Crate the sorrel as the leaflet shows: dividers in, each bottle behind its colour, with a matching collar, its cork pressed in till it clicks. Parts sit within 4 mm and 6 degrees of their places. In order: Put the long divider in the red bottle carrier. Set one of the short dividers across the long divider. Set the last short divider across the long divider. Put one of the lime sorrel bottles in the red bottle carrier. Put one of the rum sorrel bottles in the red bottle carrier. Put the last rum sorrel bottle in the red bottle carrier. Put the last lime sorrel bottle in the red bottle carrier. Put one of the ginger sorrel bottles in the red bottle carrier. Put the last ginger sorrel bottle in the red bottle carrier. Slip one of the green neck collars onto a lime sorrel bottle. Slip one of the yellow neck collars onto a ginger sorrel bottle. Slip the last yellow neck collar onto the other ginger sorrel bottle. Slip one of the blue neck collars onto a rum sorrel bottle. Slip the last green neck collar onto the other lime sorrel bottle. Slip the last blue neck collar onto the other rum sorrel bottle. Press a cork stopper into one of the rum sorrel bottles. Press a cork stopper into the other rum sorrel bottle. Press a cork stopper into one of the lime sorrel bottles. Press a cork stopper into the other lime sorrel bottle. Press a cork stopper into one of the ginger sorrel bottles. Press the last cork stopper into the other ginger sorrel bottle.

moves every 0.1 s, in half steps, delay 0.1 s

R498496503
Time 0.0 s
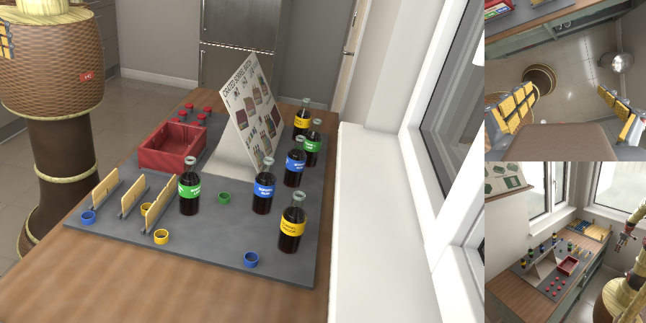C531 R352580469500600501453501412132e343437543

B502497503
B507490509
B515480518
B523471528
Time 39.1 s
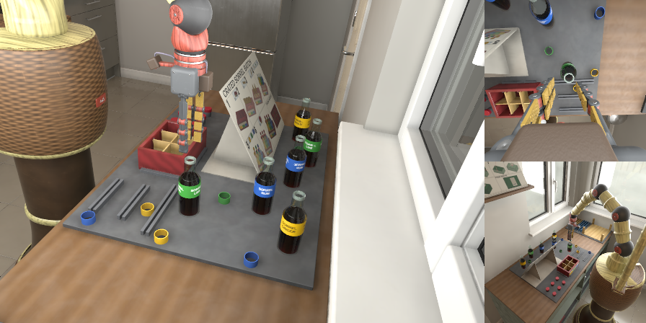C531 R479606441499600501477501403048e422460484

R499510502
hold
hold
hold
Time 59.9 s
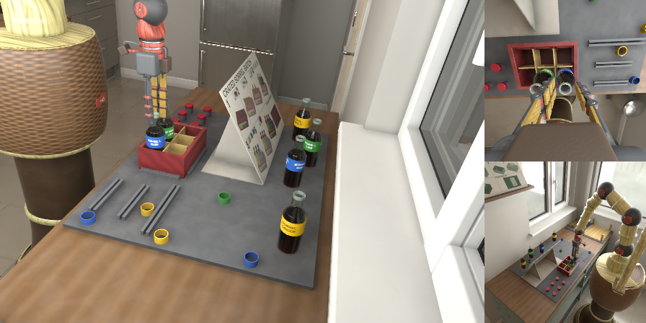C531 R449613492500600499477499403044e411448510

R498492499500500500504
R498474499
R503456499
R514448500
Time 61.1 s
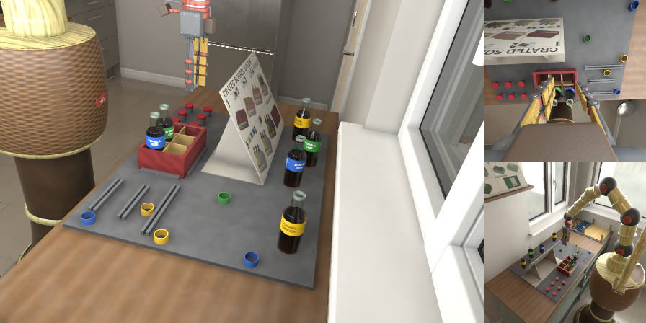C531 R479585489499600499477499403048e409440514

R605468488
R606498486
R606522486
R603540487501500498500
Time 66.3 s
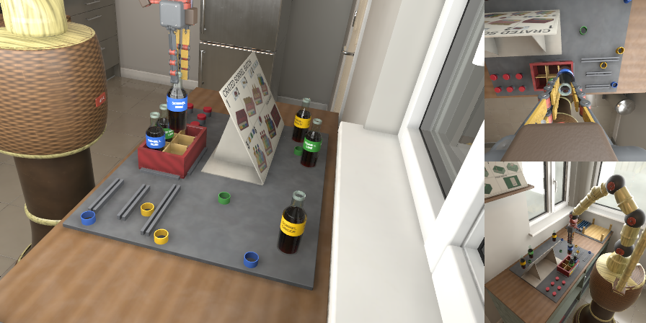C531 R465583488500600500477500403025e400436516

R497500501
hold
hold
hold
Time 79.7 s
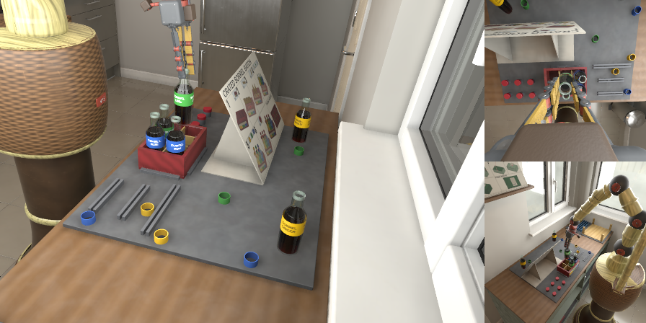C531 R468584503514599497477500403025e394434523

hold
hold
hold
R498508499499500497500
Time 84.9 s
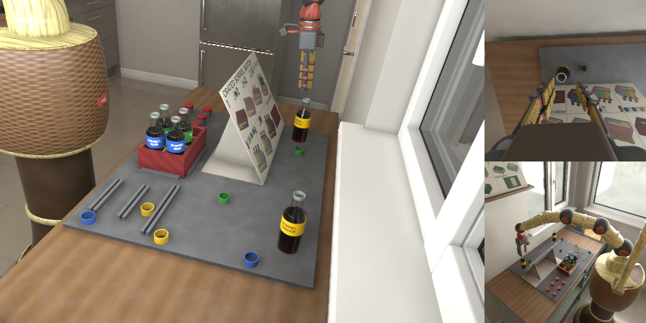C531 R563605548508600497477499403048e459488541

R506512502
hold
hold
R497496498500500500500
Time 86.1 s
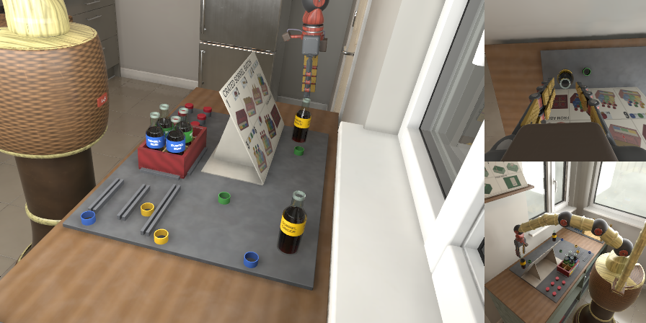C531 R565607549509600497477500403048e462494542

R497506498
R498516496
R498528496
R497528498500500500460
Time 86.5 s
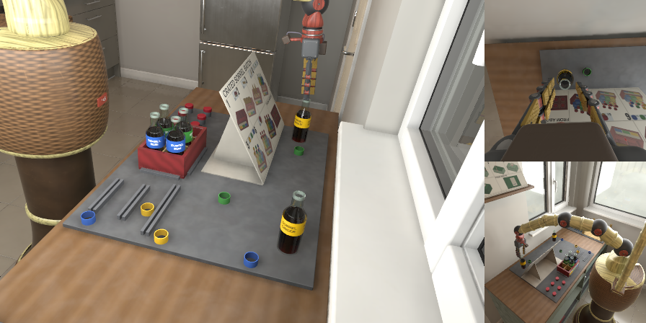C531 R565610549509600497477500403048e462495542

R496524500500500500460
R497512498501500498460
R497502498
R495498497500500500460
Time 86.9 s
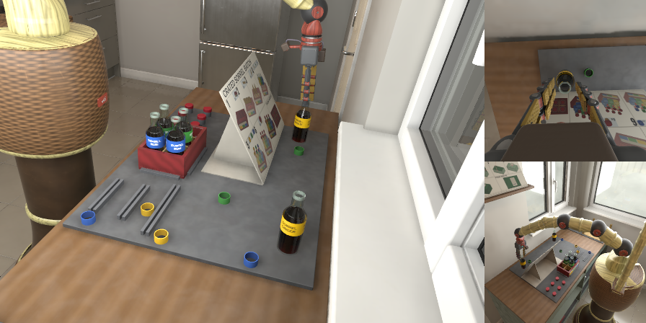C531 R565615548509600498477500403044e463499542

R496496500500500500460
hold
hold
R497496498
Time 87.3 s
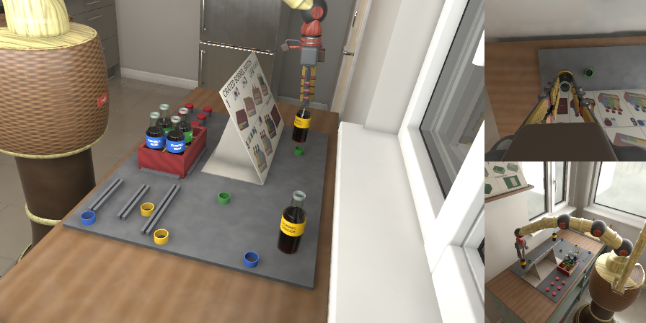C531 R565615549509600497477499403026e463499542

hold
hold
hold
hold
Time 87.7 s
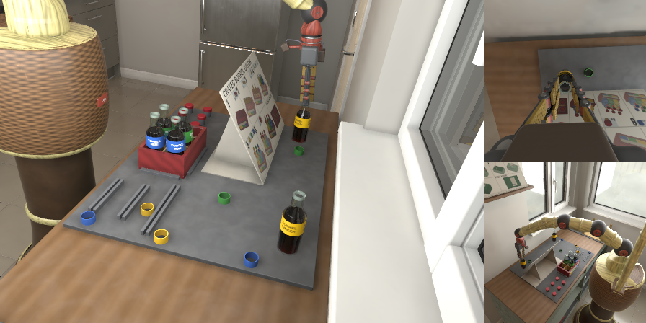C531 R565615549509600497477500403025e463499542

R498498499
hold
hold
R497498498
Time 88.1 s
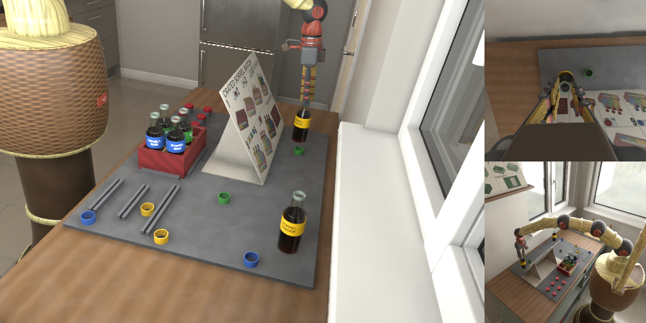C531 R565615549509600497477499403025e463499542

hold
R497496498
R495480497
R489460495
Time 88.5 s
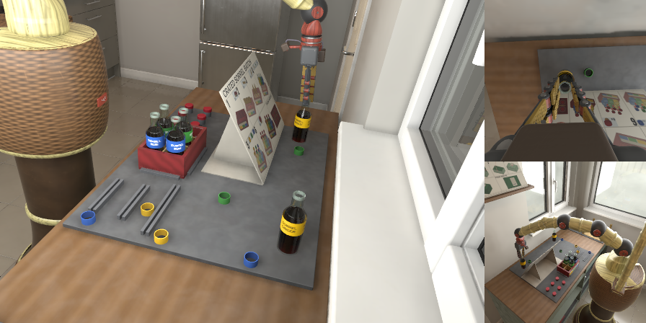C531 R565615548509600497477500403025e463498542

R476430489
R457408485
R444398481
R438396478
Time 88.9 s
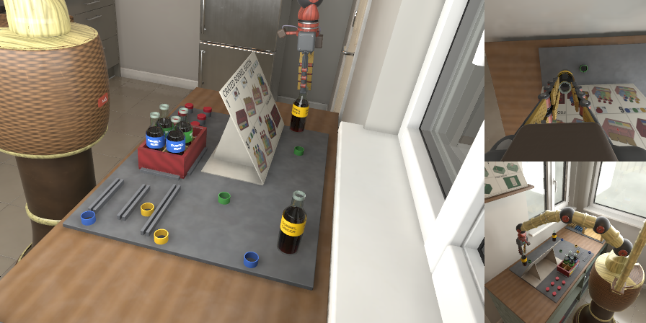C531 R559602546510599498477500403025e458486541

R437398477
R438400478
R437400477
R434400477
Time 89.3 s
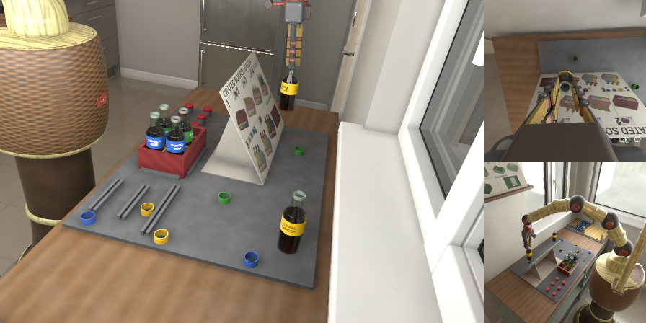C531 R544579541510599498477500403025e442461538

R431400478
R430402479
R427404480
R423408480
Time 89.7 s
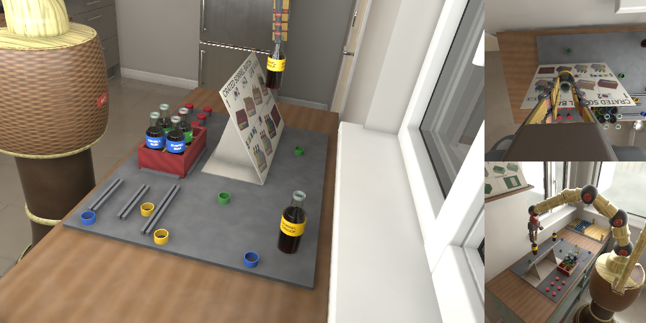C531 R530559537510599498477500403025e426445536

R418414479
R412422482
R402438483
R394460485
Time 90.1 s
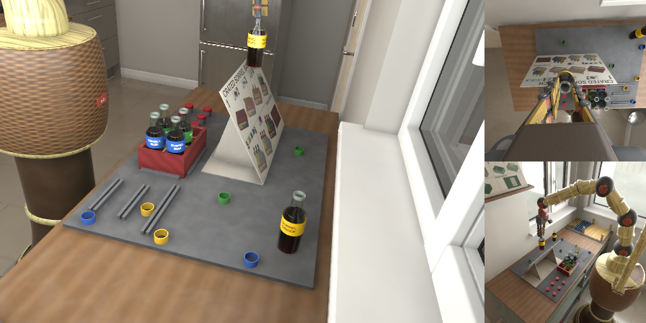C531 R514545534510599498477500403025e412436534

R390494483
R393524482
R399548481
R407560479
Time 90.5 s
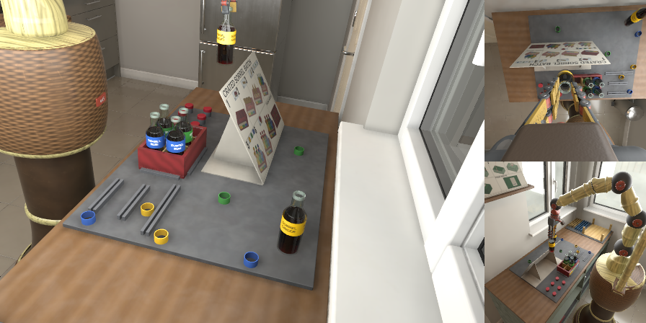C531 R491547531511599498477500403025e393428533

R412568478
R415570477
R416572475
R419574475
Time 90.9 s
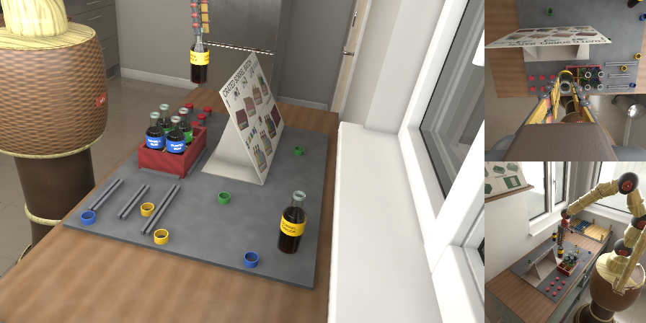C531 R471565526510599498477500403025e383428532

R424574474
R432570476
R453556484
R475540491
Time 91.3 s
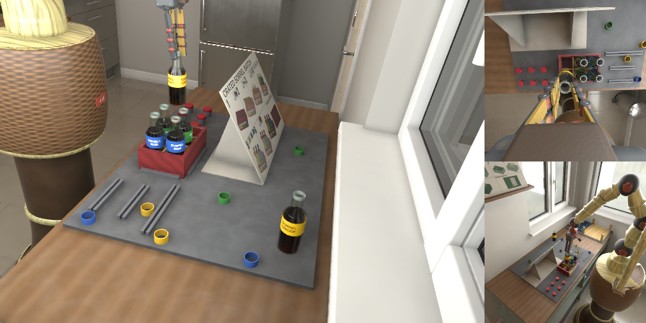C531 R458579522510599498477500403025e383430531

R489518495
hold
hold
hold
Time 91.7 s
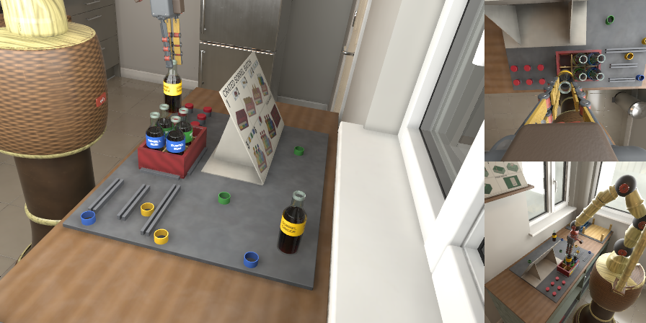C531 R456583521509600498477500403025e386432530

R497512498
R497530498
R495550497
R497558498
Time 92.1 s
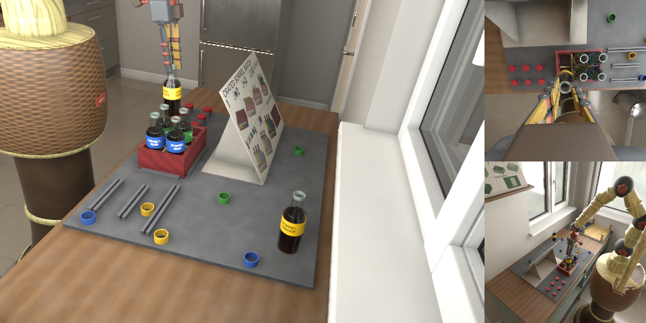C531 R456588521509600498477500403025e389433530

R497564498
R497564498
R496564500
R496558500
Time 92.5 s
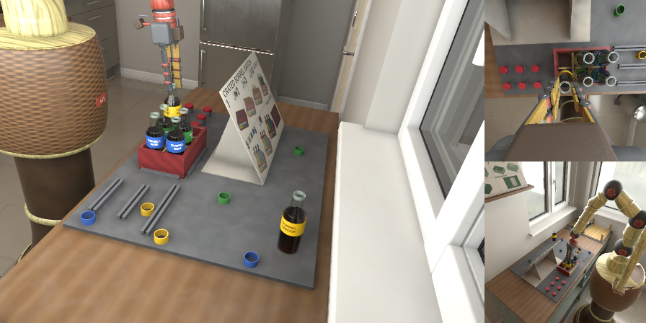C531 R456605521509600498477500403025e403442528

R497544498
R497528498
R497510498
hold
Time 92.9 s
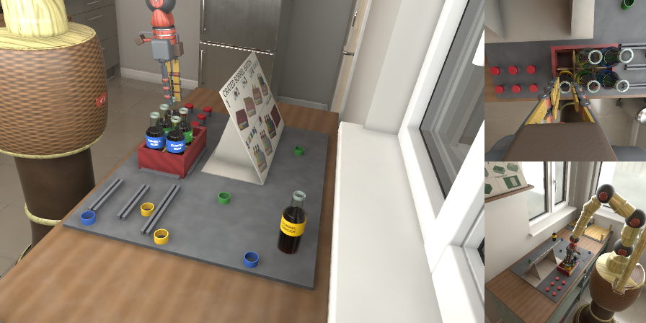C531 R456612521509600498477500403025e409447527

hold
hold
R498496499500500500500
hold
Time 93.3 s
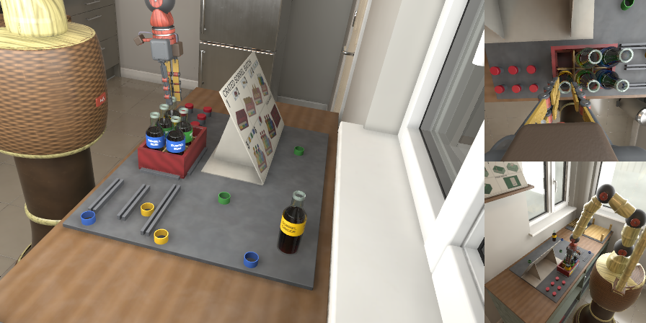C531 R456612521510600498477500403025e409447527

hold
hold
hold
hold
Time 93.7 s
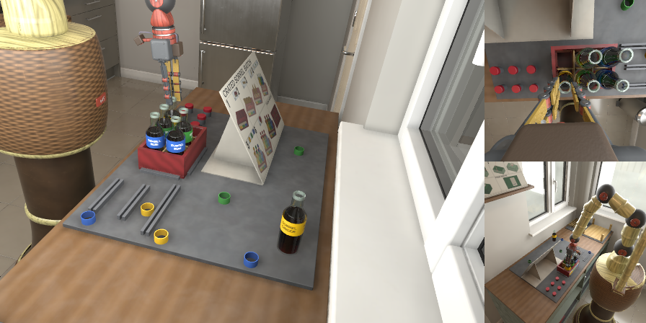C531 R456612521510599498477500403025e409447528

hold
hold
R498494499500500500519
R498496499
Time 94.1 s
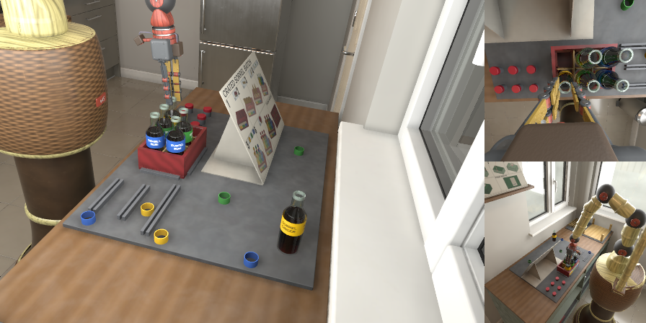C531 R456612521510600498477500403025e409447528

hold
hold
R497498498
hold
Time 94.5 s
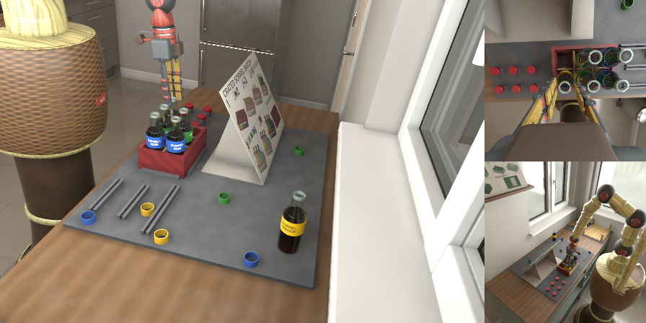C531 R456612522510600498477500403044e409447528

R497498498500500500503
R497486498
R497466498
R502454489
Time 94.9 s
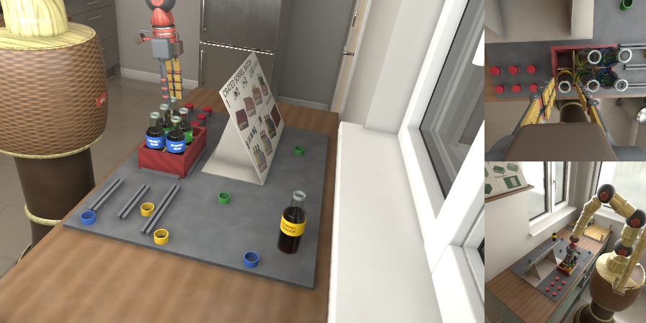C531 R456611521509600497477500403048e408446528

R508454477500502500500
R520462449
R536468421501504498500
R545476403499504497500
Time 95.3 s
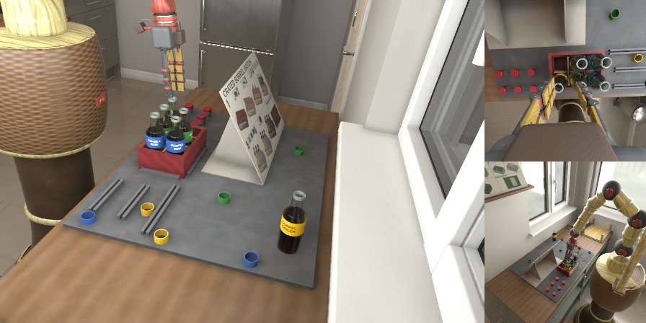C531 R460601512510599498476500403047e403441524

R546480397498504496500
R545482396498506496500
R546484397498506496500
R546488397496504495500
